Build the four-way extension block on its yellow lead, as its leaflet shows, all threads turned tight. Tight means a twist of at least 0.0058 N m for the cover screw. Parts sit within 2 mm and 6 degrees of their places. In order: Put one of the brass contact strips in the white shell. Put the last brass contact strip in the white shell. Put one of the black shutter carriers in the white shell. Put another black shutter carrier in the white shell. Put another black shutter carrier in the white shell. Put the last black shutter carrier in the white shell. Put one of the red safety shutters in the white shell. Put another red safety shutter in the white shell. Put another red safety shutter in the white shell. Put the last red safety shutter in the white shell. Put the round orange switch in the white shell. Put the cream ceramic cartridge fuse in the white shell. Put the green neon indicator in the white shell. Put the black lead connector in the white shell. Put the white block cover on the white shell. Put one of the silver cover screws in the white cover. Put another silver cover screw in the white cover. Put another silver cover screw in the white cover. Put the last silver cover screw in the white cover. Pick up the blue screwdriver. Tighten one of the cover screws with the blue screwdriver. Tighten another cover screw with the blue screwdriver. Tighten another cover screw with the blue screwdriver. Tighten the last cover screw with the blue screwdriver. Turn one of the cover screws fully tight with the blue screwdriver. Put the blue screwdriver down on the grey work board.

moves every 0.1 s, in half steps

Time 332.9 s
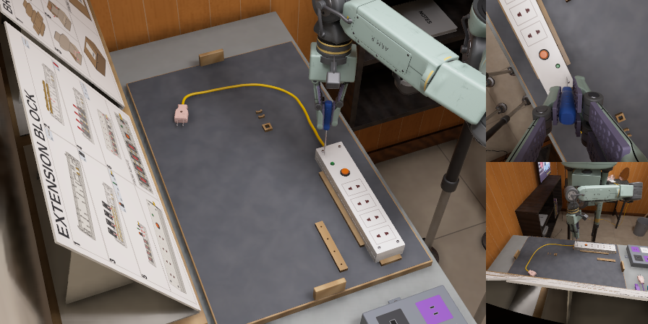C550 R534742481496598481402500520014e595688425

R499506498500622500500
R499506496501624502500e537560473
R497506497503628501500e544562473
R497506497503626501500
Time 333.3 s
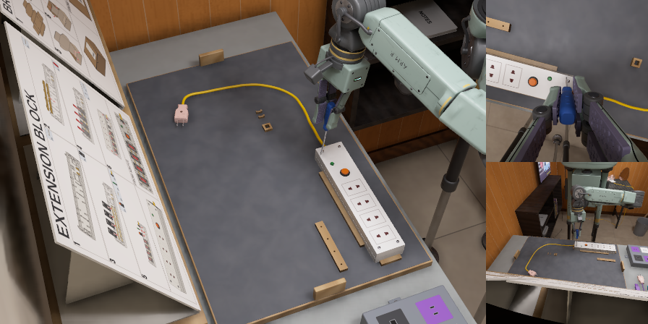C550 R534742480484598491453501588014e600700419

R497506499503628501500
R497506499503624501500
R496506499504626501500
R496506499504624501500e499560496
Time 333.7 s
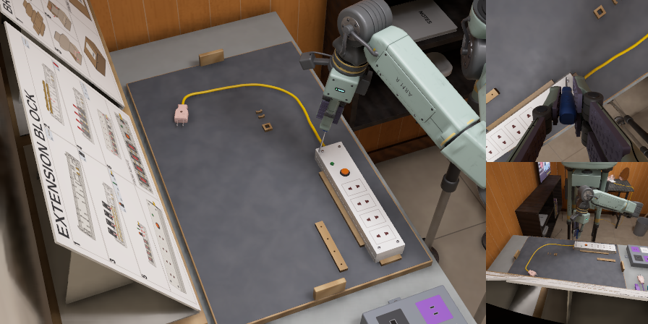C550 R534742480483598507538500592014e602716416

R496506501504620499500e504518499
R499506503502622499500e504492501
R499506503502624499500e503474501
R499506503504622499500e496458506
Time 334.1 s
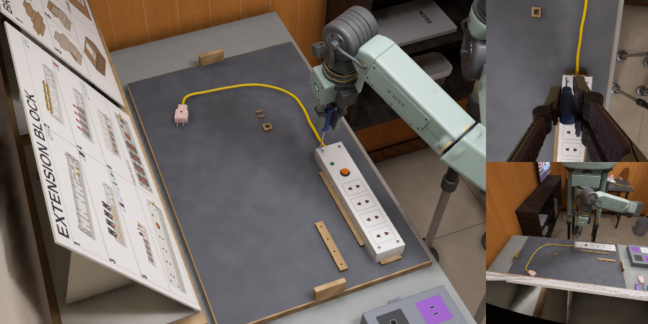C550 R533742480494598517595501530014e603715416

R499506503503624497500e488446508
R499506503501624497500e479440513
R501506502499626498500e470440518
R501506502499626498500e465448520
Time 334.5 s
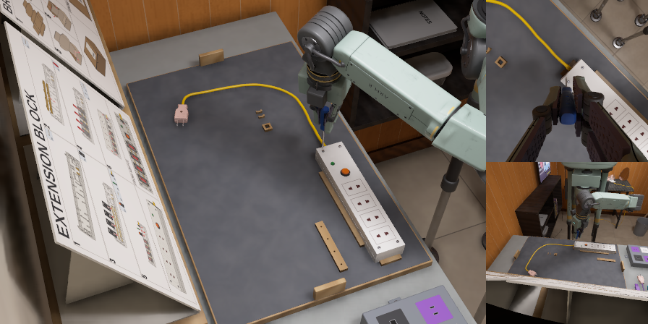C550 R532742480509598516584501446014e599703419

R503506503499628496500e461452521
R503506503497626497500e459460522
R503506501497626497500e460472520
R504506499497628497500e460494513
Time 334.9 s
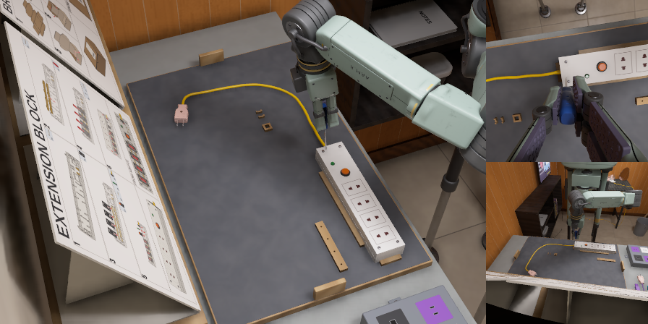C550 R532742481518598502509500400014e592696423

R504506499497624497500e470492512
R502506499497622499500e475500508
R501506497497584499500
R501506497497538499500
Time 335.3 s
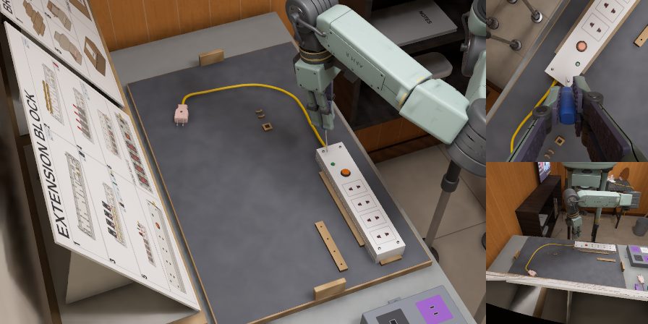C550 R533742481515598490442500418014e587696424

hold
hold
R501502496497492499500
R501498496497478499500
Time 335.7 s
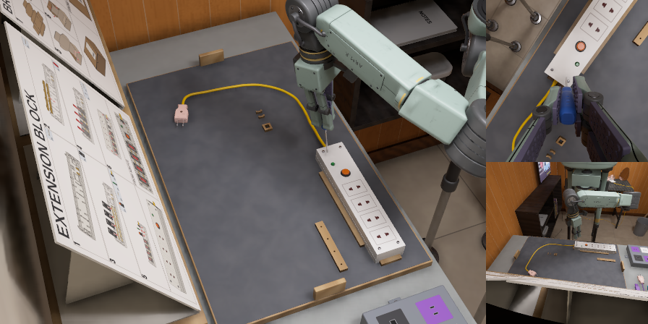C550 R533742481516598490445500417014e586696424

R499496496498446501500
R499494498498414501500e527464504
R499496498500392500500
R499498498500380500500
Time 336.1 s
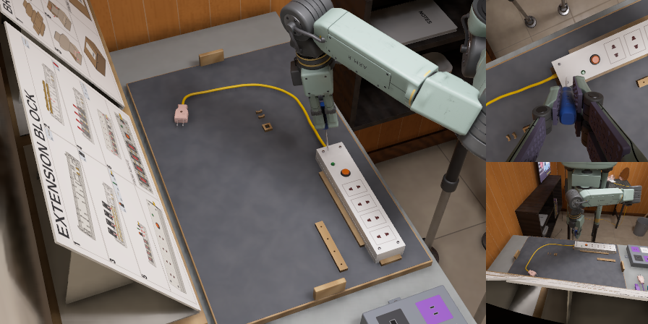C550 R533741481519598500505499400014e591690425

R501500497501376502500e546486493
R501500497500376500500e547500489
R501500497500374500500e549514484
R501500497500374500500e549524482
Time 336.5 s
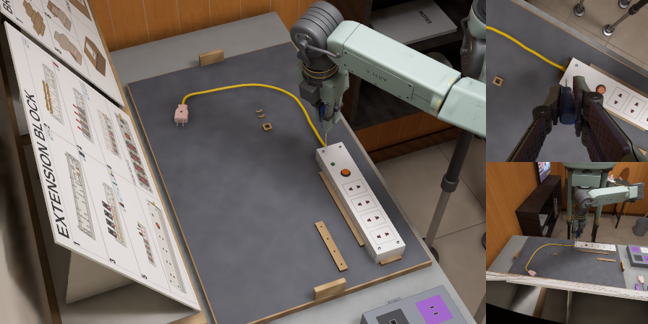C550 R533741480512598515581499441014e600689423

R502500499501376502500e555510488
R502500499500374500500e556502492
R504500499500376500500
R503500501502378499500e560458516
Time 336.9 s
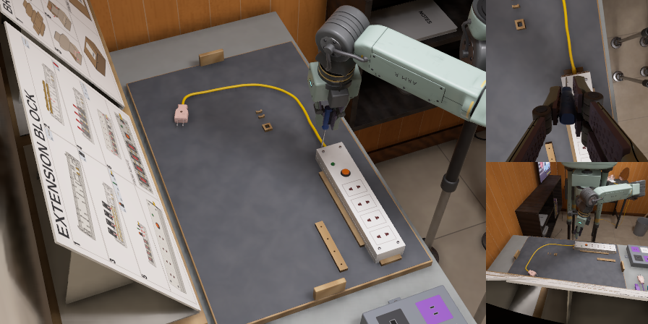C550 R533741480496598518597499526014e612689422

R503500501500380500500e547466514
R503500501500382500500e529490505
R501500502500388500500e509506497
R501500502502386499500e497502499
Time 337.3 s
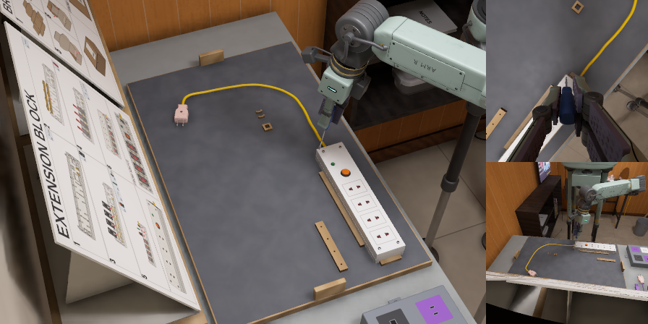C550 R534741480483598509545499589014e618685424

R501500502500386500500e486494502
R501500502500386500500e474492504
R499500503500388500500e464490506
R499500503500386500500e449496504
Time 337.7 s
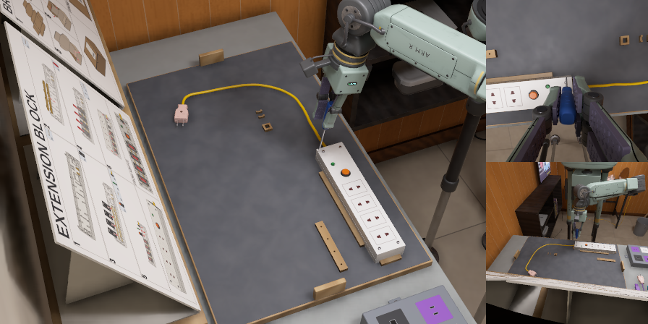C550 R534741481482598494466499594014e614684424

R499500503500390500500e433520495
R498502501500404500500e435524496
R498504501500426500500e466486511
R500504500500458500500
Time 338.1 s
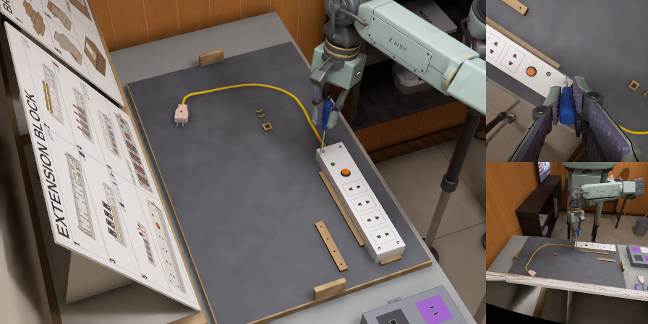C550 R533741481489598485418499557014e603685424

R500504500500484500500
R502504499
R503502497
R505502496
